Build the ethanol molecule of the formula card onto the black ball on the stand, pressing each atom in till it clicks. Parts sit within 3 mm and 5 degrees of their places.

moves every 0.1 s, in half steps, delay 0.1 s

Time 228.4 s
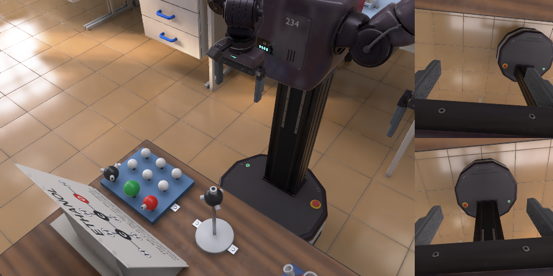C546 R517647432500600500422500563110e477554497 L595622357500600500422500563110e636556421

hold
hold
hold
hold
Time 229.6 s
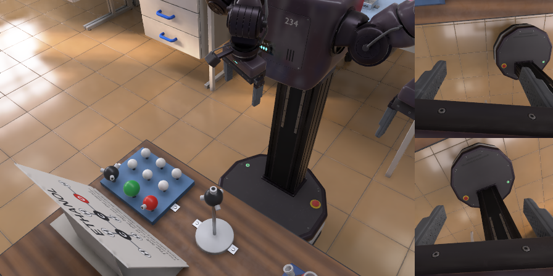C546 R520650435502598518445486583095e479555489 L589628361492600503437492577088e641560419

R508518525529552501461 L454534530503530518466
R506518523529550501500 L455536532501530518500
R504518524528550499500 L453538532499528520500
R502518522528552499500 L449538535500528522500
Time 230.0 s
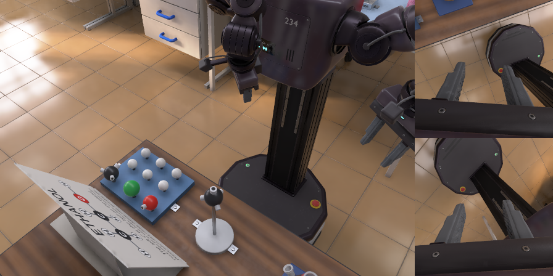C546 R522654440513592536481466592048e475561481 L579636367480598508457484589047e648569415

R498518523529552501500 L447538535498526523500
R494518521529550501500 L447540535496524523500
R491518520528550499500 L448542537496522523500e522558474
R491520520528552499500 L448542537496520523500
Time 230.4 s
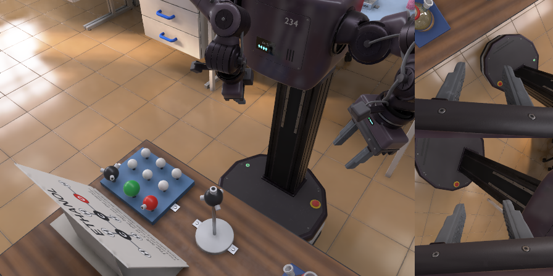C546 R522658444529583548516447583048e466571477 L567645374465593512479480596047e655581409

R487520520529552501500 L447540535496518523500
R483520519529550501500 L447540535496518523500
R481520518528550499500 L447540535494516523500
R478522516528552499500 L448540537494512523500
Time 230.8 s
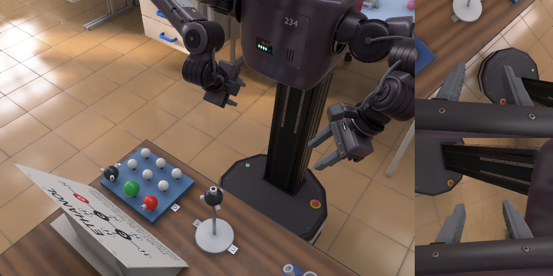C546 R519663448548572550544431557048e454583480 L555655381452586515496481598047e659594403

R476522516529552501500 L450540537494510521500
R472520517529550501500 L450540537494510521500
R470520513529550501500 L449540535494508521500
R468522512529550501500 L449540533493506519500
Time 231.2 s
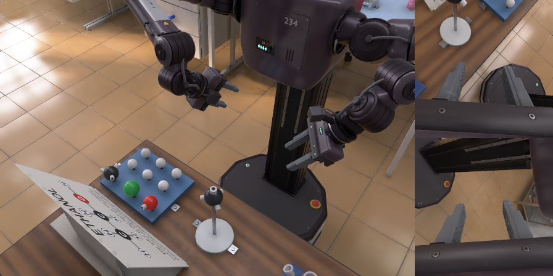C546 R513668450566562542560423519048e443596491 L544664388439578515507486599047e659602400

R466522512528550499500 L449542533493504519500
R464522512528552499500 L449542533493502519500
R459522511529552501500 L449540535493502519500
R457522511529550501500e494526570 L449540535493500517500
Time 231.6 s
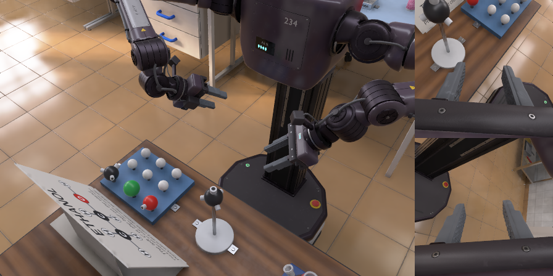C546 R505673452580554526559423478048e438606506 L532673395429569514511492599047e656612394

R455522510529550501500 L451542533493498517500
R455522508529550501500 L451542531495498517500
R452522506529552501500 L451542531494498515500
R448522507529552501500 L451542531494496513500
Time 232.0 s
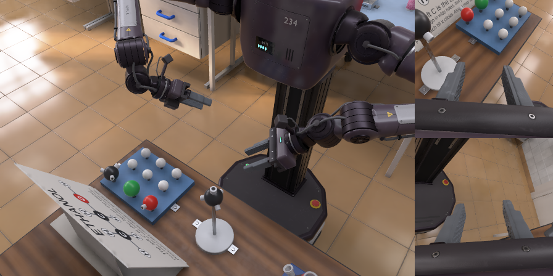C546 R495678454586551505544433441048e437612523 L520683402420560511511498599047e651629389

R444522508529550501500 L451544531494494513500
R444520506529550501500 L451544531496494513500
R444522504529552501500 L451542531496494511500
R441522502529552501500 L450542529498492511500
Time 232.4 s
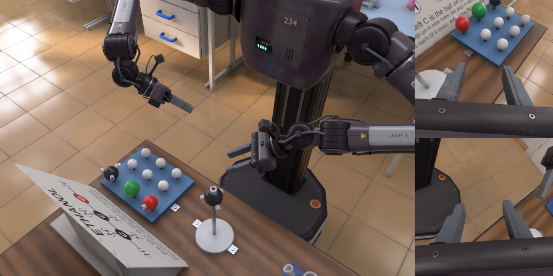C546 R482683455583553483515449415048e441617537 L509693409415552505508502600047e644649390

R438522503529550501500 L452544529498492511500
R436520503529550501500 L452544529497492509500
R435520501529552501500 L452544529499490508500
R433520501529552501500 L452544529501490508500
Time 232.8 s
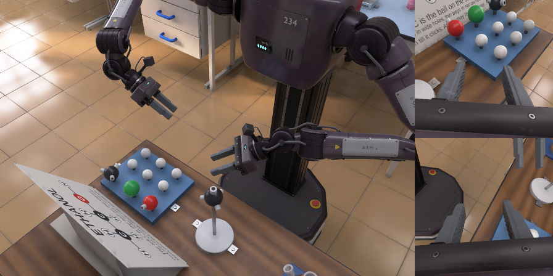C546 R468688455572560465480469407048e445619547 L497702415411546499501504600047e636667398

R431518502529550501500 L452544527501490506500
R429518500529550501500 L451544525501490504500
R429518500529552501500 L451544525503490504500
R431518500529550501500 L453544524505492503500
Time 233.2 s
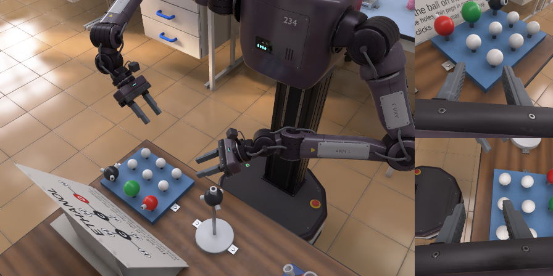C546 R452692455556569454445489417048e448619552 L486713421410543493494503600047e626680407

R445512499522540500500 L465534520504494501500
R463508498514526502500 L478522512
R484502499508514501500 L491512506502498500500
hold
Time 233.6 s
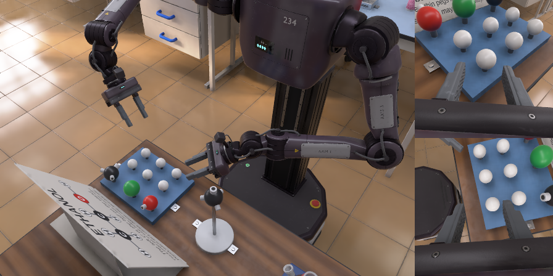C546 R441695455543576451425500434048e448619552 L479720424410542491490501600047e617686414

R502498502500500502500
hold
hold
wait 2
R504498499
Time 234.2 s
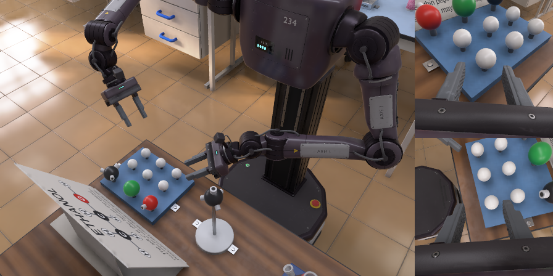C546 R441695455542577452425500434048e448619553 L479720424410543491490500599047e617686415

R506496499 L504496499
hold
hold
hold
L474508502
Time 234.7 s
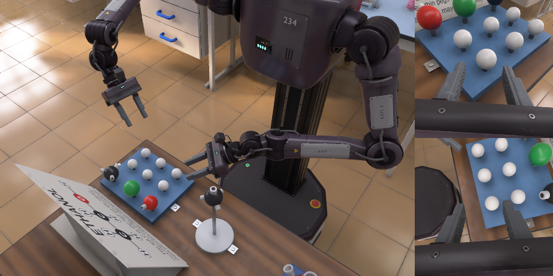C546 R441695455542577452425500434048e448619553 L479719424410542491490500599047e617686414

L448516503
L448516503
L464514500500500500460
L481508497500498502460
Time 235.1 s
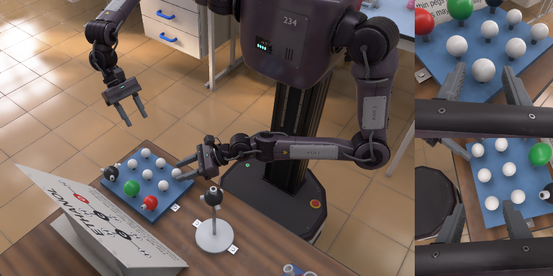C546 R441695455542577452425500434048e448619553 L470722425410543491490500599047e609688416

L493504497500498502460
L500500500500500500460
L500498502500500500469
L502498500500500500500
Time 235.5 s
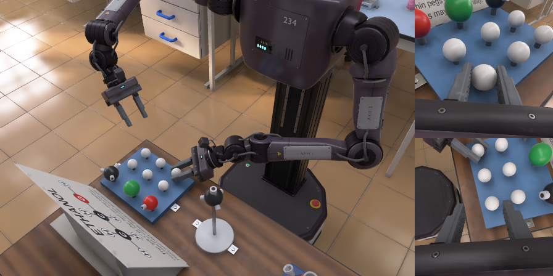C546 R441695455542577452425500434048e448619553 L467724424410542490489500599030e606689417

hold
hold
hold
L502472502
L504446501502500500500e502496486
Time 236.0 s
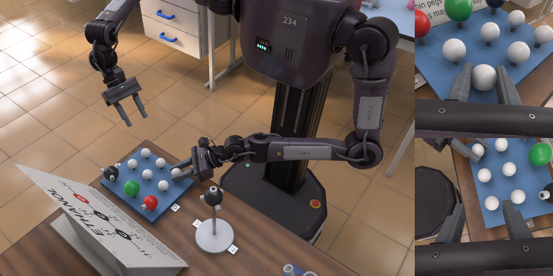C546 R441695455542577452425500434048e448619553 L467724424410542490489500599029e606689417

L517430505514496500500
L534422506528492499500
L552418493542488499500
L563418475553486499500
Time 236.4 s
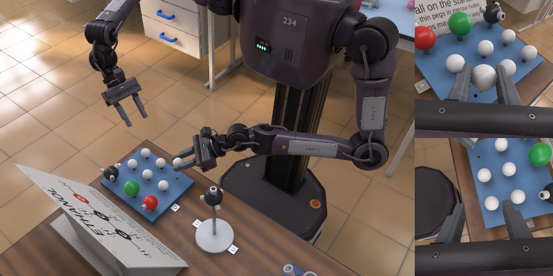C546 R441695455542577452425500434048e448619553 L471710425410544492486489598029e610688416

L568430460555486501500e555480487
L567446452553486499500
L565456444553488499500
L564460436553488499500
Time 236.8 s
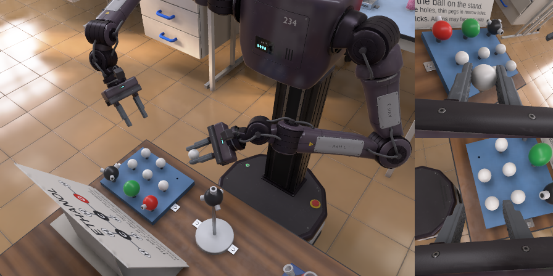C546 R441695455542577452425500434048e448619553 L484695418411546500476453585029e622684414

L567464428555486499500
L570468421559484498500
L567474415559484498500
L564480414559484498500
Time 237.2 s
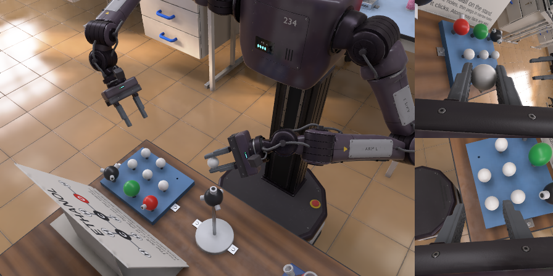C546 R441695455542577452425500434048e448619553 L499687402411544509467424556029e632677408

L558482413561484500500
L552488412561486500500
L544494411559486500500
L532498415559484498500
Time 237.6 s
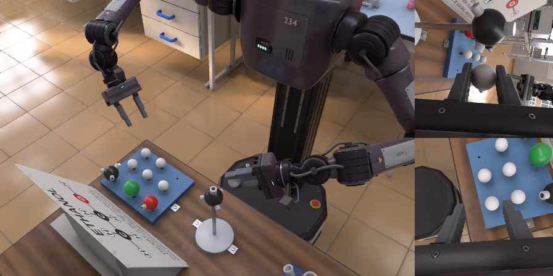C546 R441695455542577452425500434048e448619553 L511683383410539517462408513029e638671405

L517508422559484498500
L500514431555484499500
L486518452542488499500
L477516473530492499500
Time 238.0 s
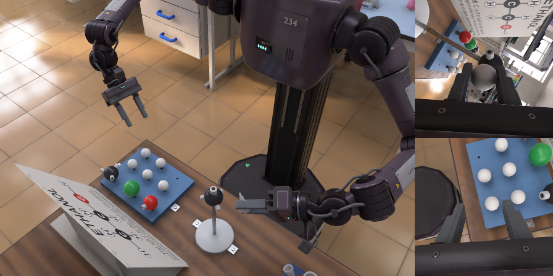C546 R441695455542577452425500434048e448619553 L515685366408532522463413469029e633672401

L484510491516494499500
hold
hold
hold
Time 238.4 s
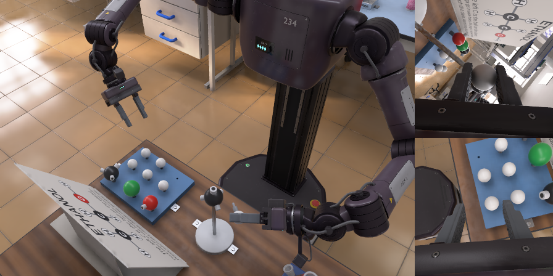C546 R441695455542577452425500434048e448619553 L511687362407529523464419455029e629673400

L493504495500500502500
L484512489502500502500
L475518482
L472518480
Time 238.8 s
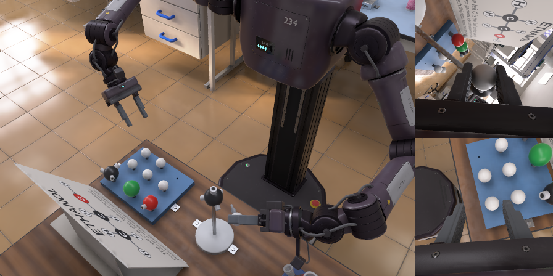C546 R441695455542577452425500434048e448619553 L510689361407528523464419454029e627674399

L476514488
L482506499500500500500
L489500506
L495496509
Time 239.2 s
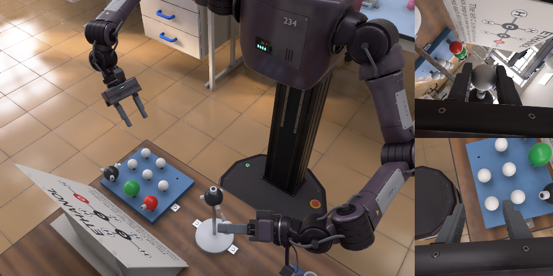C546 R441695455542577452425500434048e448619553 L504692358407528523464419454029e621674396

L498494513
L498492514
L496490521
L491488530
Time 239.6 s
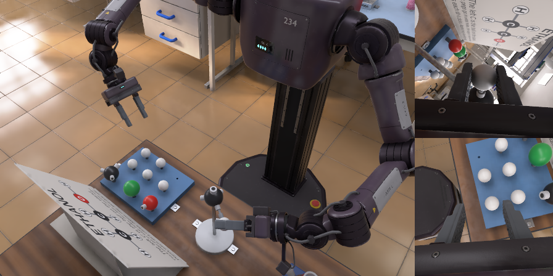C546 R441695455542577452425500434048e448619553 L503691360407528523464419454029e621675397

L493488528
L493488528
L497492519
L501494508
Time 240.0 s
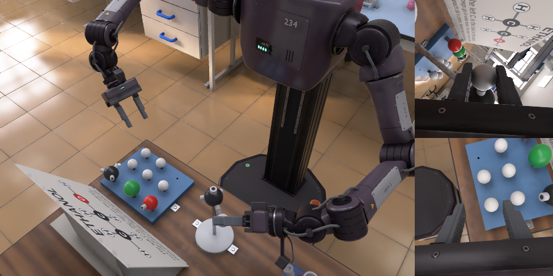C546 R441695454542577452425500434048e448619553 L502691362407529521464419453029e622676399

L504498499
L505500495
L505500495
L505500495
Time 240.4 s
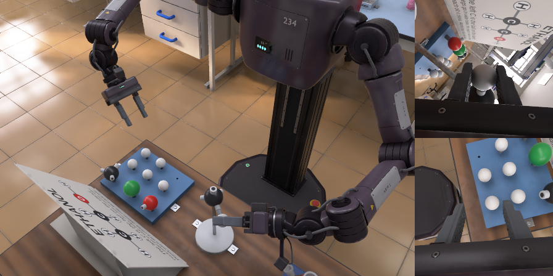C546 R441695456542577451425500434048e448619553 L502691362407528523464419454029e621676398

hold
hold
L504500497500500500518
L502498500498500500500
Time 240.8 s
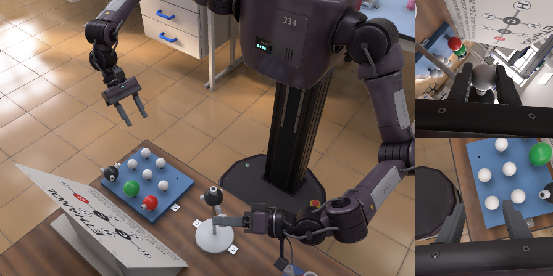C546 R441695455542577452425500434048e448619553 L502691362407528523464419454029e621676398

hold
hold
hold
hold
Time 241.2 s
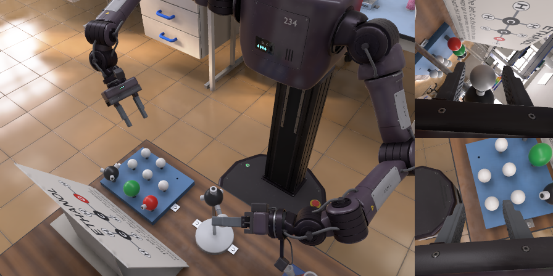C546 R441695455542577452425500434048e448619553 L502690362407528523465419454047e621676398

hold
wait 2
R513518482497492496500 L537488494
R526542461495486495500e470498446 L573478485e551478499
R542570440493482493500e460502422 L592474478
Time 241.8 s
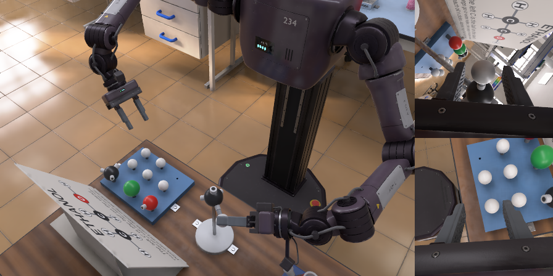C546 R443698452546575452427501431048e447620551 L507689361407528523465418454047e623675398

R549586429493480495500 L597472475
R543582444495484495500 L599470475
R531560466495492497500 L598468477
R516530487 L600468479
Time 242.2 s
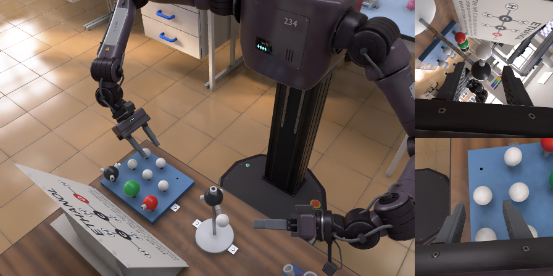C546 R451715439555571456437501423048e439622533 L528683355407528523464419454047e637668400

R506506497498500500500 L596470481
L577476485
L551484489
L525492494
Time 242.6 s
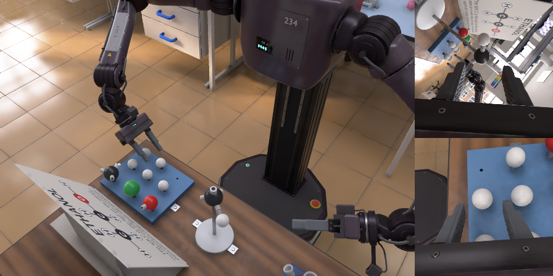C546 R453717438555570455437500422048e439624530 L546677351407528523465418454047e647661402

R500500502
hold
hold
hold
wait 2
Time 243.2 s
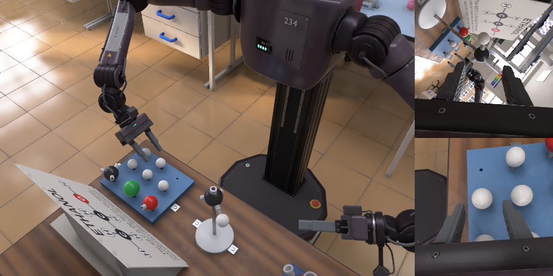C546 R453717438555571455437500422048e439624530 L548677351407528523465418454047e648659402

R498498502 L501500504
hold
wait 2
R515518493
R528536487500498502500
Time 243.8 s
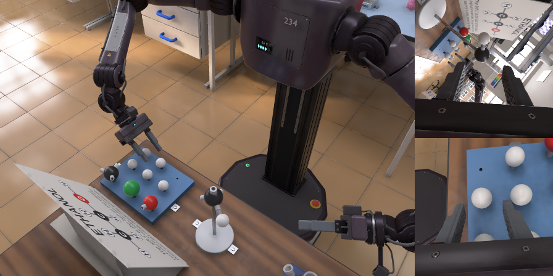C546 R452717439555571455437500422048e439624530 L548677351407528523465418454047e648660402

R528534485
R520522486500500500460
R513514492500500500460
R506506497498500500460
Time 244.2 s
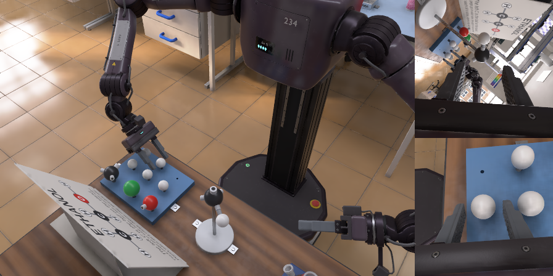C546 R458724435555571456438500422048e438627526 L548677351407528523465419454047e648660402

R502502502498500500460
R502500502500500500469
hold
hold
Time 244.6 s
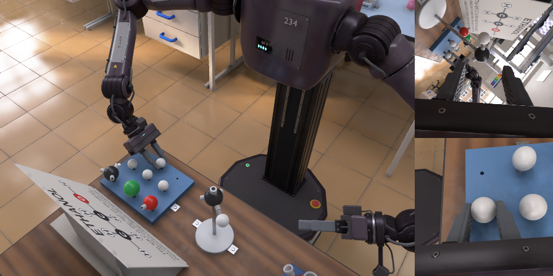C546 R458725435555571456438500422030e438628525 L548677351407528523465418454047e648660402

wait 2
R500474502
R502450502498500502500
R509444494483502509500
R516454487469504518500
